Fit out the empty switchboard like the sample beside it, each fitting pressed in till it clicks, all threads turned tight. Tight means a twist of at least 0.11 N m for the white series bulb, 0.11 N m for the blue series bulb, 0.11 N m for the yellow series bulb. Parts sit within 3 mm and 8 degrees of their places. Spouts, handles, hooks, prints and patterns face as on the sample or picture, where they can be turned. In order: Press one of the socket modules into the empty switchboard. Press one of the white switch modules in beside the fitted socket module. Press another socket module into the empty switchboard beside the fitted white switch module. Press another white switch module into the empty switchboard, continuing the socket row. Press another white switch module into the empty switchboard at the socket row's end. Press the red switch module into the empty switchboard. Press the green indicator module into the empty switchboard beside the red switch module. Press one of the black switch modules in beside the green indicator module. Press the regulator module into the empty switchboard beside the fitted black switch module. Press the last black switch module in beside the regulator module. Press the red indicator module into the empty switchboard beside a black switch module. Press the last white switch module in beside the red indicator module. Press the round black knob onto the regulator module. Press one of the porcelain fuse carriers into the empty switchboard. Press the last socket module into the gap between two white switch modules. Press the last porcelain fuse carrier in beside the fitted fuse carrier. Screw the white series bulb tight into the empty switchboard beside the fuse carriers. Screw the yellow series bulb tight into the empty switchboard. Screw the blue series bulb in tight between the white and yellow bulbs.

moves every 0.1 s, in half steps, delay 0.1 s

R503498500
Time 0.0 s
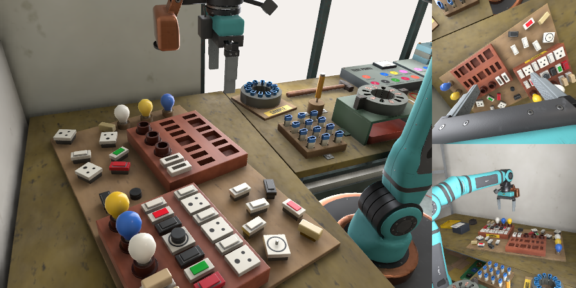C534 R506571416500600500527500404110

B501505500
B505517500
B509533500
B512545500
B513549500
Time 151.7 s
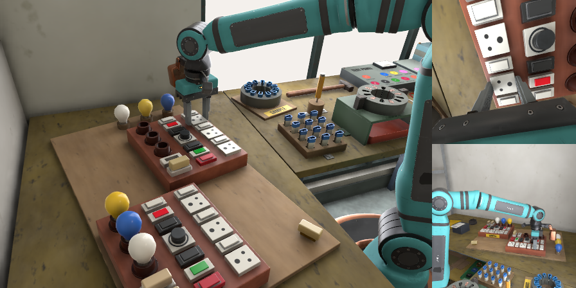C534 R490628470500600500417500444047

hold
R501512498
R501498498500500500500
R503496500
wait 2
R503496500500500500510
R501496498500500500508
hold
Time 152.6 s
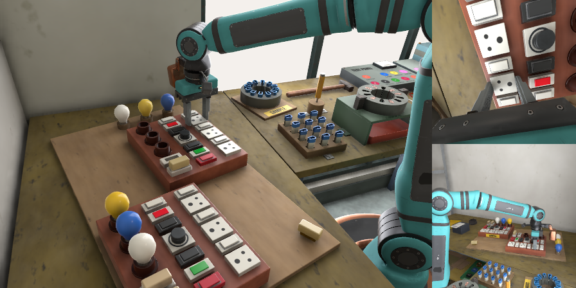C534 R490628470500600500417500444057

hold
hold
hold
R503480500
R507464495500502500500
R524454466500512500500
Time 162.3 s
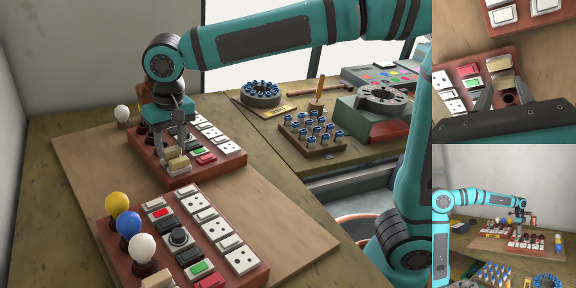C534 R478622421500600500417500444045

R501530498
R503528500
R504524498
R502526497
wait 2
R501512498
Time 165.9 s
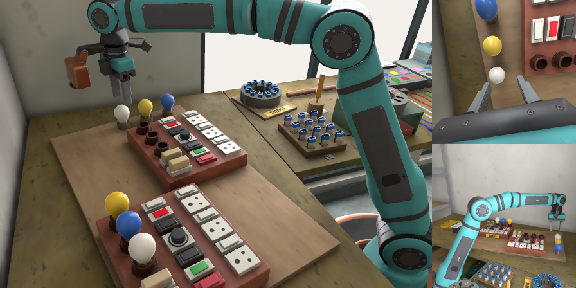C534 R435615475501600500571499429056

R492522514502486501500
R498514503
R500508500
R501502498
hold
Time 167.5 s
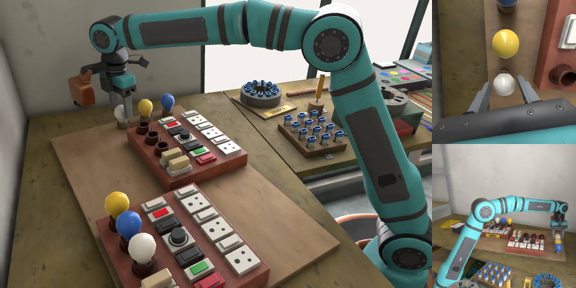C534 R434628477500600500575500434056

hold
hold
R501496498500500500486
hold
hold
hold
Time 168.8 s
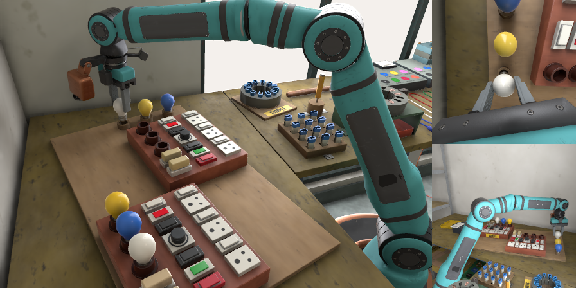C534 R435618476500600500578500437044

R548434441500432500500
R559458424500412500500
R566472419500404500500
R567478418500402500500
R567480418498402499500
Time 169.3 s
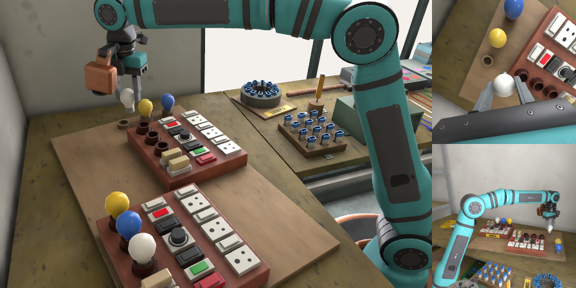C534 R445609464500600501599500486044

R567480418498402499500
R567480418498404499500
R567480418500404500500
R567480418500402500500
R566484419500402500500
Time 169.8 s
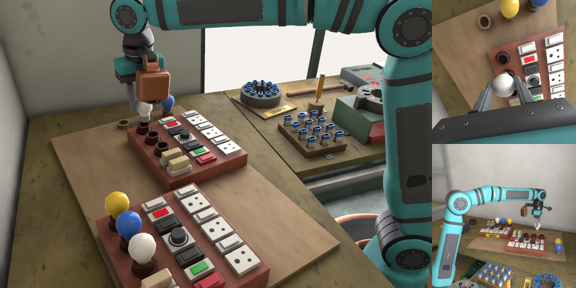C534 R459606446500600500583500556044

R563492423498406499500
R553514435498422499500
R538534451498444499500
R522538472500468500500
R511530486
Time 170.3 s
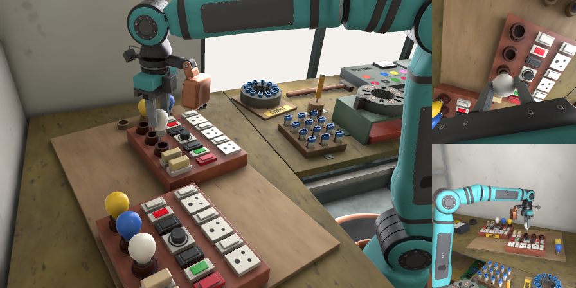C534 R470608432500600500538500593044

R507516495
R504508498
R503502500500500500500
hold
hold
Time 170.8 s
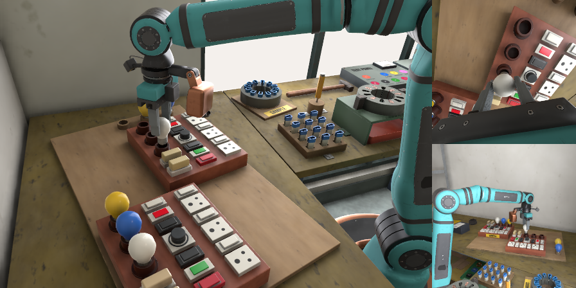C534 R471612432500600500534500594044

R500500500
R500504500
R500510500
R500512500
R501514498
R503514500
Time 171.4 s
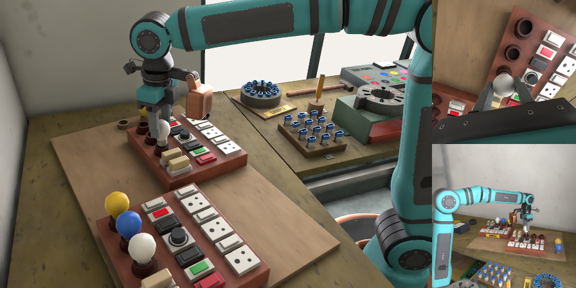C534 R470614432500600500535500594044

R504514498
R503510500500508500500
R503506500500546500497
R503504500500590500500
R503504500500622500500
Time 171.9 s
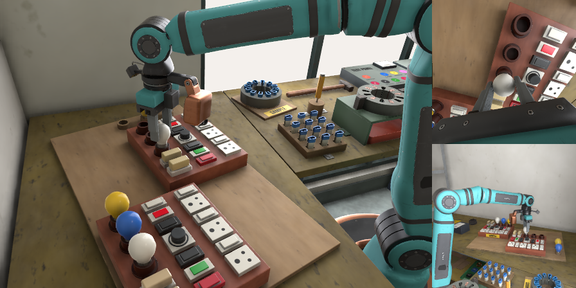C534 R471616432500600500547500588044

R501504498500636500500
R501504498500638500500
R501504498500640500500
R501504498500640500500
R501502498500640500500
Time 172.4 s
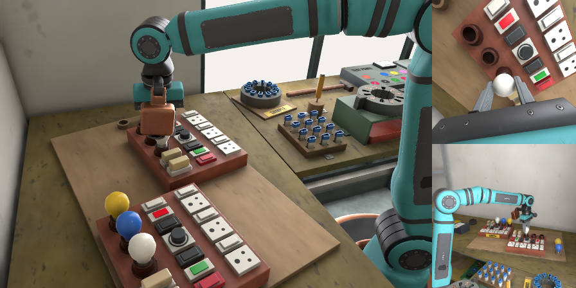C534 R471616432500600500600500508044

R501502498500638500500
R501502498499638502500
R501502498499640502500
R501502498500640500500
R501502498502640501500
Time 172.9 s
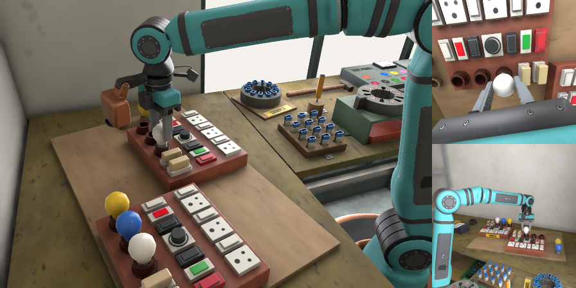C534 R471616432500600500558499418044

R501502498502638501500
R500500500502638501500
R500500500500640500500
R500500500500640500500
R500500500502640501500
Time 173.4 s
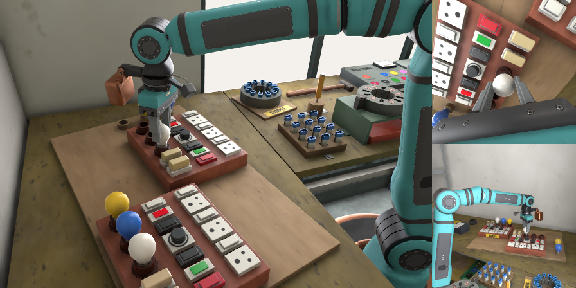C534 R471617432500600499459500409044

R500500500502640501500
R500500500502640501500
R500500500500638500500
R500500500500638500500
R502498501500638500500
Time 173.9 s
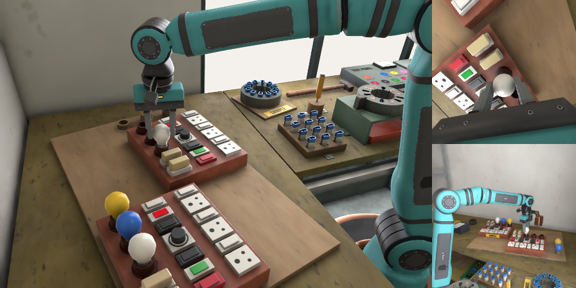C534 R471617432500600500401500488044

R502498501501640498500
R502498501501640498500
R502498501501640498500
R503498500500640500500
R503498500500632500500
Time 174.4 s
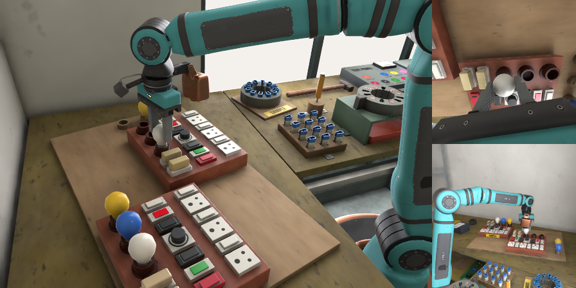C534 R471617432500600500439500579044

R503498500500594500500
hold
hold
hold
hold
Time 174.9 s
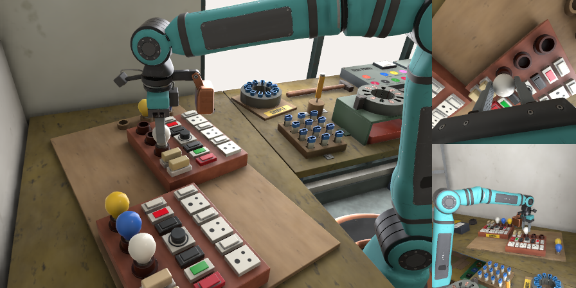C534 R471617432500600500487500599044

R503498500500500500507
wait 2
R501496498
R501496498500498500500
R501498498500484500500
R503500500500464500500
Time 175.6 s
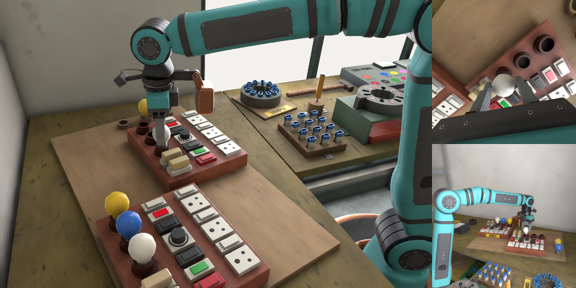C534 R471617432500600500486500599051

R503500500500430500500
R503498500500400500500
R501496498500380500500
R501496498500372500500
R502496497500370500500
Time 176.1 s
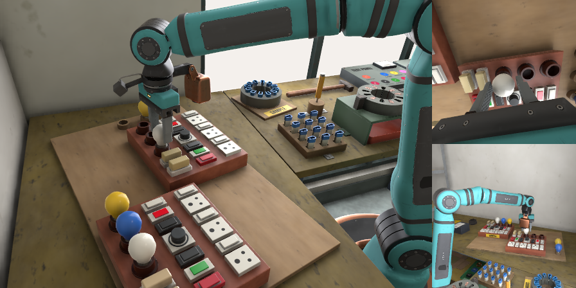C534 R471617432500600500430500572051

R504498498502368501500
R504498498502368501500
R503498500499368502500
R501496498500370500500
R501496498500370500500
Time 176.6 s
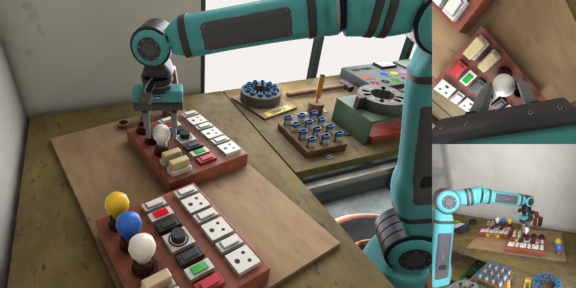C534 R471617432500600500402500482051

R501496498502370501500
R503498500499370502500
R503498500499370502500
R503498500500370500500
R501496498500368500500
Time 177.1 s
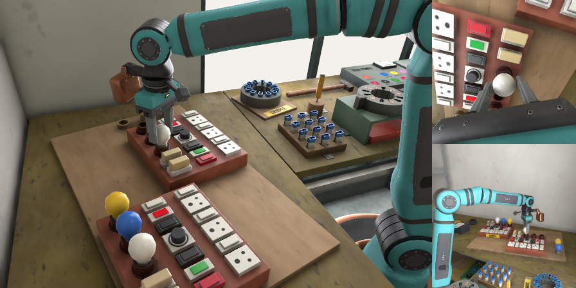C534 R471617432500600500460500408051

R501496498500368500500
R501498498499368502500
R503498500499370502500
R504498498500370500500
R503496500500378500500
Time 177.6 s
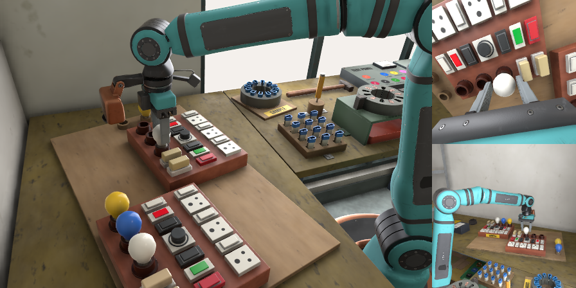C534 R471617432500600500562500422051

R501496498500412500500
hold
hold
R504498498500498500491
hold
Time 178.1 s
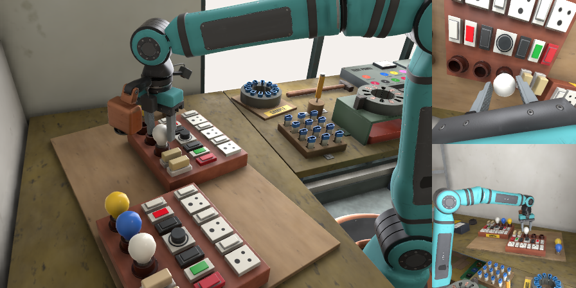C534 R470617432500600500587500451051

hold
hold
R501498498500502500500
R501500498500516500500
R501500498500536500500
R503500500500570500500
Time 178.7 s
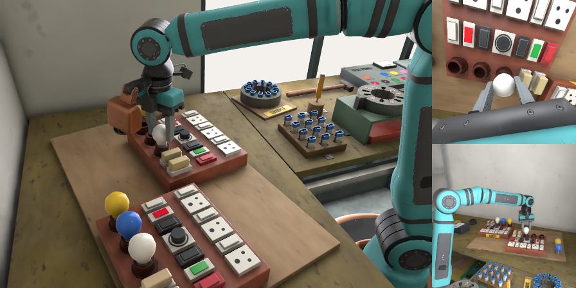C534 R471617432500600500585500447044

R503500500500600500500
R503500500500622500500
R501500498500630500500
R501500498500632500500
R501500498500632500500
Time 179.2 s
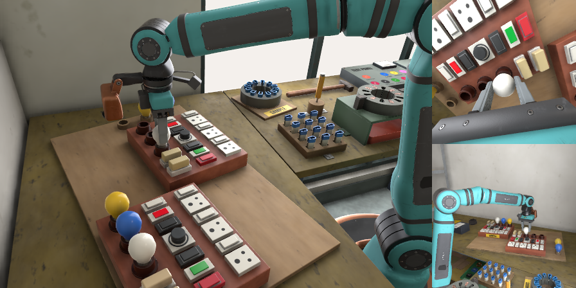C534 R471617432500600500513500401044

R501500498500632500500
R501500498500632500500
R503500500500632500500
R503498500500632500500
R501498498500632500500
